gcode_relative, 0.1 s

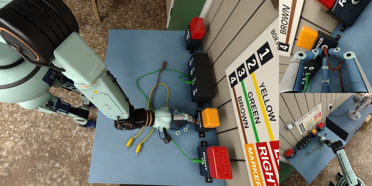R 679 -226 45, 96 4 -26, -26 1 -97, 21, tips 0 -19 146, 16 9 146, -15 9 146. Base. Camera 492 -363 628, -1 39 -92, 100 4 0

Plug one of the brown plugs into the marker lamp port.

G91 G1 X-6.6 Y0.7 Z7.1 A0.0 B0.0 C0.3 S30.7
M100 (thumb) 0.0 1.3 -0.2
M100 (index) -1.0 -0.4 -0.1
M100 (middle) 1.2 -0.6 0.0
